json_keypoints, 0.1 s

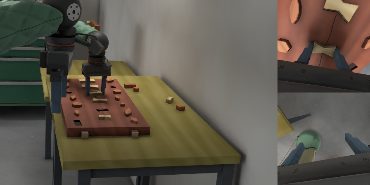R 494 -465 233, 0 0 -100, 0 -100 0, 110. L 554 345 12, 0 0 -100, -94 -33 0, 54. Base. Camera 605 -1499 568, 7 96 -28, 100 -5 8
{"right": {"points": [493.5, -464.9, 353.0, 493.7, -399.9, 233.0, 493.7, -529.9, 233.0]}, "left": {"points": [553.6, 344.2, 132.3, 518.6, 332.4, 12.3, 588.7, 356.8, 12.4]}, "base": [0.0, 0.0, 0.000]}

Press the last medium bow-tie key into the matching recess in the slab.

{"right": {"points": [493.2, -465.2, 353.0, 493.3, -400.1, 233.1, 493.3, -530.1, 233.0]}, "left": {"points": [554.3, 344.8, 132.1, 523.9, 334.6, 12.1, 584.5, 355.7, 12.2]}}
